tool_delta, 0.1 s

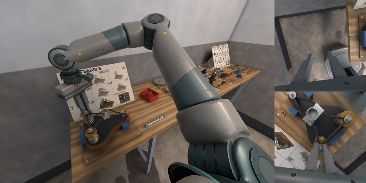R -254 354 345, 0 100 0, -43 0 -90, 12. L -467 304 154, 0 100 0, 86 0 51, 44. Base. Head -38 35. Camera 488, 0 57 82, 100 0 0

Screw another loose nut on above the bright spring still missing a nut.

R500499500500500571488 L500500500500500500500 B500500500 E500500
